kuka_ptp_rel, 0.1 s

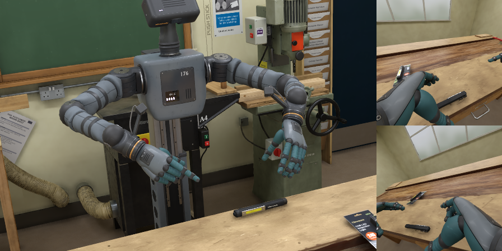R joints 79 53 -81 74 -54 35 -161, 594 -154 152, 2 83 -56, 100 -3 -2, 71, tips 15 -12 123, 15 104 124, 6 44 74, -10 40 66, -22 39 60. L joints 75 39 -69 72 88 -48 32, 606 98 124, -4 -58 -81, -100 9 -2, 96, tips 15 12 123, 21 -106 124, 4 -106 125, -13 -107 122, -28 -104 103. Torso joints 767. Camera 1873 -595 710, -90 32 -30, 35 93 -7

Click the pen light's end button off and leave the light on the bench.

END
